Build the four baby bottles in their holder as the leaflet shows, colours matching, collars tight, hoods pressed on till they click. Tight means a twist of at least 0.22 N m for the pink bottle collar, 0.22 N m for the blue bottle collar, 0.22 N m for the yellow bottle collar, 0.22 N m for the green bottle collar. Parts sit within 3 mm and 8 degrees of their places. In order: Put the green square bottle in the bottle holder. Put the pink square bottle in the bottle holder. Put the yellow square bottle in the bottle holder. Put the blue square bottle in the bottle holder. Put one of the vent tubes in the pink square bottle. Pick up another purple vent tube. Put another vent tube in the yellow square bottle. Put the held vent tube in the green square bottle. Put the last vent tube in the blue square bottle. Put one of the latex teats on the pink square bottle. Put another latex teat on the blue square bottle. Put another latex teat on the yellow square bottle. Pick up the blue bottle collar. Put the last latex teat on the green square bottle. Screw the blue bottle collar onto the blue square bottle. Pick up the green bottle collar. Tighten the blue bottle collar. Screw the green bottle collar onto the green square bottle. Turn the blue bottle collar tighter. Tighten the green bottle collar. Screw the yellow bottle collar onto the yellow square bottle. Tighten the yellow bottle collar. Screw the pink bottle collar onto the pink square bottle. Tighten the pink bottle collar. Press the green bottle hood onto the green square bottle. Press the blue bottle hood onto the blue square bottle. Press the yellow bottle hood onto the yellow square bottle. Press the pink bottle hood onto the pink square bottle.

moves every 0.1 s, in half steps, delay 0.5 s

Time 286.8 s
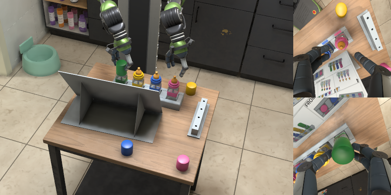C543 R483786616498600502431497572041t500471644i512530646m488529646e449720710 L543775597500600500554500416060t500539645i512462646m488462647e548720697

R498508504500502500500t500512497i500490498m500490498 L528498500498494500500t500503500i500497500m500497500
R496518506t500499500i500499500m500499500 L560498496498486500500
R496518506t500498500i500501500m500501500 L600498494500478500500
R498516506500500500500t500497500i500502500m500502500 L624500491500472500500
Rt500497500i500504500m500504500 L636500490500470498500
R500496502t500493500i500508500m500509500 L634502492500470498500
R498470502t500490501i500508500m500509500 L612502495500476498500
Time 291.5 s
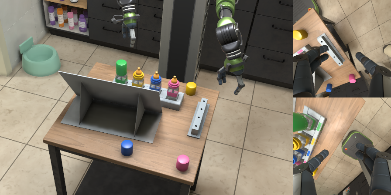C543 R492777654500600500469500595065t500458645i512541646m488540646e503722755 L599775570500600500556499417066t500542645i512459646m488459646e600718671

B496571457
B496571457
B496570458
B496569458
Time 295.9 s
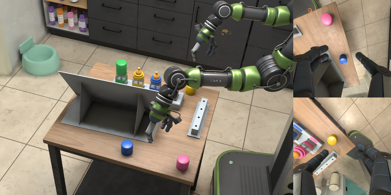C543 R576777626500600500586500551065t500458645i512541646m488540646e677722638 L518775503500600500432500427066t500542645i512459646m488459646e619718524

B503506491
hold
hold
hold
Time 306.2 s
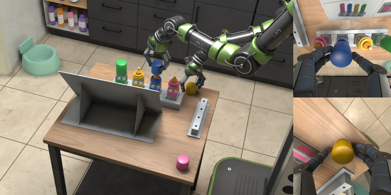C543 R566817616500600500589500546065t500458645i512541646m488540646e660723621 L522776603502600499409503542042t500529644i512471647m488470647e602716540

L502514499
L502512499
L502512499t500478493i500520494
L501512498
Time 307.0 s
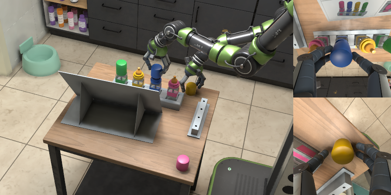C543 R566817616500600500589500546065t500458645i512541646m488540646e660723621 L522781603501600499409502542042t500529644i512471647m488470647e602716540

L502512499
L502512499
L502514499
L501514498
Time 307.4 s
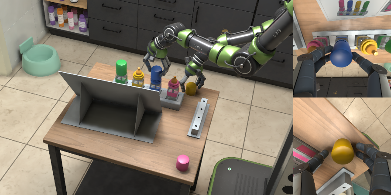C543 R566817616500600500589500546065t500458645i512541646m488540646e660723621 L522783603501600499409502542042t500529644i512471646m488470647e602716540

L503514497
L503518497
hold
hold
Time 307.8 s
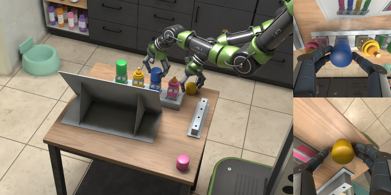C543 R566817616500600500589500546065t500458645i512541646m488540646e660723621 L522786603501600499409502542042t500529644i512471646m488470647e601715540

hold
L500500500
hold
hold
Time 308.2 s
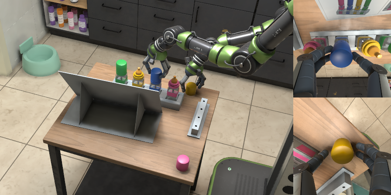C543 R567817616500600500589500546065t500458645i512541646m488540646e660723621 L522787603501600499409501542041t500529644i512471646m488471646e601715540

hold
hold
hold
L502498499
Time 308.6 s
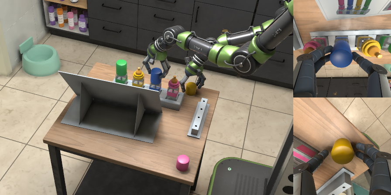C543 R567817616500600500589500546065t500458645i512541646m488540646e660723621 L522787604501600499409502542041t500529644i512471646m488470646e601715541

hold
hold
hold
hold
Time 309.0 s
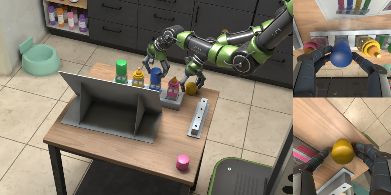C543 R566817616500600500589500546065t500458645i512541646m488540646e660723621 L522786604501600499409502542041t500529644i512471646m488470646e601715541

hold
hold
hold
Rt500502500i500498500m500498500 L502498499500500500500t500480494i500518495m500519495
Rt500505500i500495500m500495500 Lt500491498i500508498m500509498
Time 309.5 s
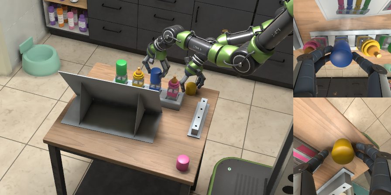C543 R566817616500600500589500546065t500458645i512541646m488540646e660723621 L522786604502600499409502542041t500529644i512471646m488471646e601715541

Lt500501500i500499500m500499500
Rt500505500i500495500m500495500 Lt500501500i500498500m500498500
Rt500505500i500495500m500495500 Lt500502500i500497500m500497500
Rt500505500i500495500m500495500 L501500498t500503500i500497500m500497500
Rt500505500i500495500m500495500 Lt500510500i500490500m500490500
Rt500504500i500495500m500496500 Lm500491500
Rt500505500i500495500m500495500 Lm500494500
Rt500499500i500495500m500499500 Lt500503501
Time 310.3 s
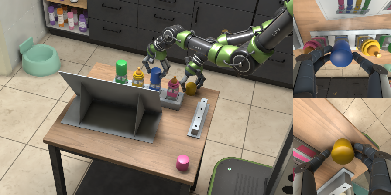C543 R566817616500600500589500546055t500464645i512536646m488535646e660723621 L522786604502600499409502542046t500531645i512469646m488468646e601715541

Rt500506499i500496499m500496499 Li500499500
Rt500516495i500489497m500489497
R502498499t500526491i500483495m500482495 L502498499
R500478500i500482495m500482495 L503484497
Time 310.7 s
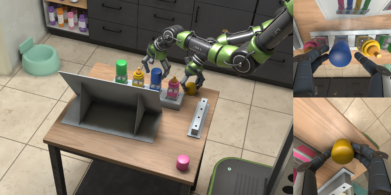C543 R566817616500600500589500546045t500469645i512531646m488531646e660723621 L521786604502600499409502542063t500540645i512460646m488460646e601715541

R500450500i500480495m500480495 L505462495
R495412497 L507424486
R491382496 L508390477502498501500
R476364494 L514372453501494502500
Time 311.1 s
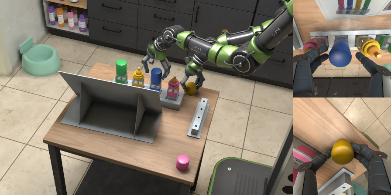C543 R566817616500600500589500546042t500470645i512529646m488529646e660723621 L521786604502600499409502542066t500542646i512459646m488459646e601715541

R459360494 L521376426500488500500
R438368492501500498500 L528398397499484498500
R417378491 L533424375499480498500
R397394488 L537450360499476498500
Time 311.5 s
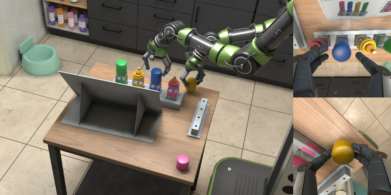C543 R566807616500600500589500546041t500471644i512529646m488529646e663723621 L522778603501600499409502542066t500542646i512459646m488459646e602716539

R382410486501500498500 L539470353500472500500
R371430483 L542488350498470501500
R363446483 L544500347498468501500
R359462484 L544510347498466499500
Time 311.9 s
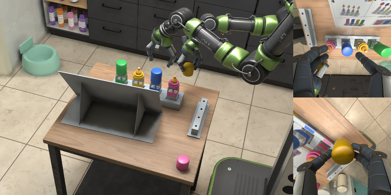C543 R558784615500600500589500546041t500471644i512529646m488529646e662723621 L526758590501600500407501536066t500542646i512459646m488459646e608719533

R357474485500500500500 L542516350498462499500
R361494486 L541528352498460499500
R370514486500500500500 L541538354498458501500
R404534489 L540552359498456501500
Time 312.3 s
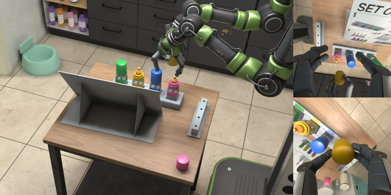C543 R537769613502600501589498546041t500471644i512529646m488529646e641721621 L532753565500600501402500520066t500542646i512459646m488459646e619722521

R445548494 L540566365498456501500
R479544499 L537584376498458501500
L536600389498460501500
L530616405498466501500
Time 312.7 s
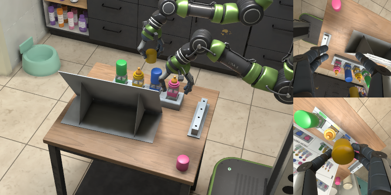C543 R512766610503600501589497546041t500471644i512529646m488529646e616711620 L539757539501600501400501498066t500542646i512459646m488459646e634723514

L525630423498470501500
L518640443498478501500
L512640461498484501500
L508624477
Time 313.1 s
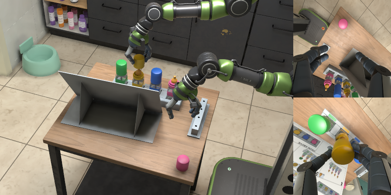C543 R502773609503600501589497546041t500471644i512529646m488529646e601701619 L545768516501600501404501473066t500542646i512459646m488459646e646722514

L505602488499496502500
L503566497499498502500
L504532499
hold
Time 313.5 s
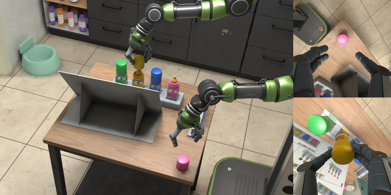C543 R502774609502600501589497546041t500471644i512529646m488529646e601701619 L548791503501600501410501457066t500542646i512459646m488459646e649721517

hold
hold
R502502501 L502502501
R502506501 L502504501
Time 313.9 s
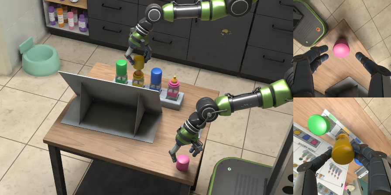C543 R502774609502600501589497546041t500471644i512529646m488529646e601701619 L549807501501600501411501454066t500542646i512459646m488459646e646722517

R503510503 L502506501
R503512503 L501506502
R503512503502500499500t500522494i500480494 L501508502
R503512503 L501506502
R501512502 L501506502
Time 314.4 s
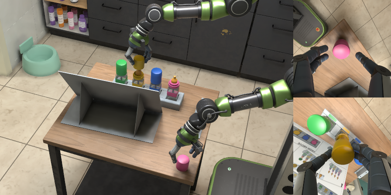C543 R502774609502600501589497546041t500471644i512529646m488529646e601701619 L549808501500600500411501454066t500542646i512459646m488459646e645722517

R502512501 L502506501
R502512501 L502508501
R502512501 L502508501
R502512501 L502508501
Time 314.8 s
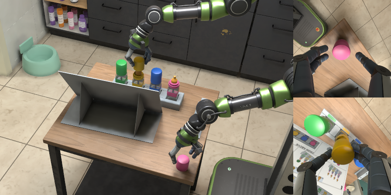C543 R502777610503600502589497546041t500471644i512529646m488529646e601701619 L549809501500600500411501454066t500542646i512459646m488459646e645722517

R502512501 L501506502
R504514501 L502506501
R504512501 L502506499
R502512501 L502508499
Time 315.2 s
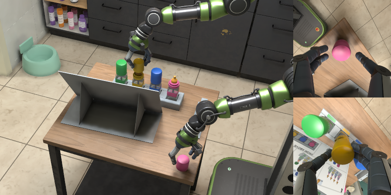C543 R502779610503600502589496546041t500471645i512529646m488529646e600700619 L549811501500600500411501454066t500542646i512459646m488459646e644722517

R502510499 L502508499
R502512501 L502508501
R502512501 L502508501
R502514501 L502508501
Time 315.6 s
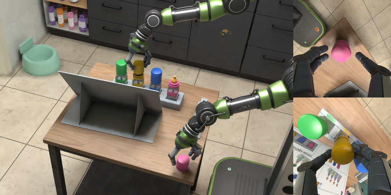C543 R502782610503600502589496546041t500471645i512529646m488529646e598699619 L549812502500600500411500454066t500542646i512459646m488459646e644722517

R504512501 L502506499
R504512501 L502506499
R502512499 L502506499
R502512499 L502506501
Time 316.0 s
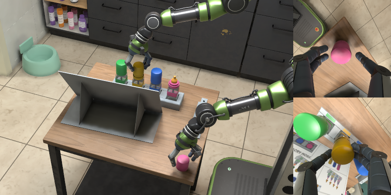C543 R502784610503600502589497546041t500471645i512529646m488529646e597697619 L549814501500600500411501454066t500542646i512459646m488459646e643722517

R504516501 L501508502
R506518500
L498504501
R506516500499500498500
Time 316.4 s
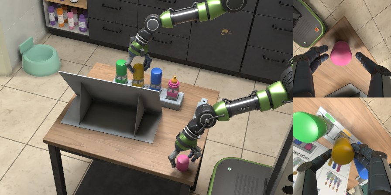C543 R502786610503600502589497546041t500471645i512529646m488529646e596696619 L549815501500600500411501454066t500542646i512459646m488459646e642722517

Rt500523492i500481495m500481495
hold
hold
hold
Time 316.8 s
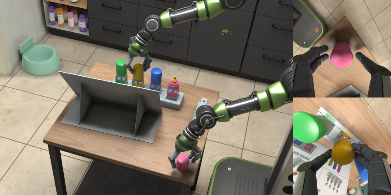C543 R501787610502600502589497546041t500472644i512529646m488529646e593693619 L549817502500600500411500454066t500542646i512459646m488459646e641722516

hold
L501500502
L499500502
hold
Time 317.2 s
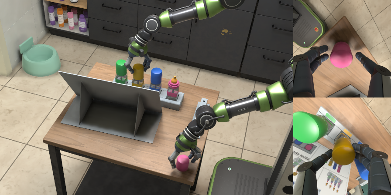C543 R501787610503600502589497546040t500473644i512530646m488530646e592692619 L549817501500600500411500454066t500542646i512459646m488459646e641722516

hold
hold
R500500500
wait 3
R504502501
hold
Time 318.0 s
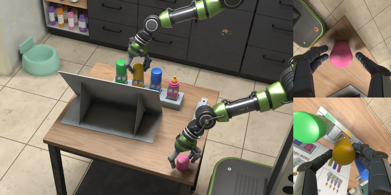C543 R501787610503600502589496546040t500473644i512531646m488531646e592692619 L549817502500600500411500454066t500542646i512459646m488459646e641722516

R502498501500500500500
hold
R502498499
hold
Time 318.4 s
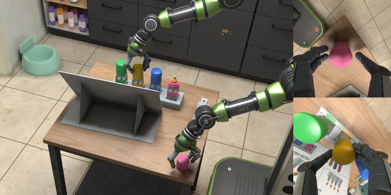C543 R501787610504600502589496546041t500473644i512531646m488530646e592692619 L548817502500600500411501454066t500542646i512459646m488459646e641722516

hold
R504498501
hold
hold
